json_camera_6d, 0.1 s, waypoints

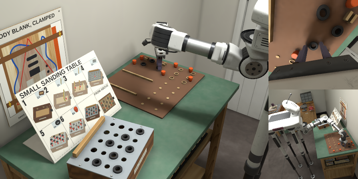R 139 -134 1740, -1 82 57, -4 -57 82, 43. Base. Camera 1758, 0 -82 -57
{"arm": {"position": [0.139, -0.134, 1.740], "rotation": [-0.999, 0.018, -0.041, -0.044, -0.568, 0.822], "gripper": 0.043}, "base": [0.000, 0.000, 0.000]}

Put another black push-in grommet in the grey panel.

{"arm": {"position": [0.139, -0.134, 1.740], "rotation": [-0.999, 0.024, -0.035, -0.042, -0.565, 0.824], "gripper": 0.003}, "base": [-0.001, 0.000, 0.000]}
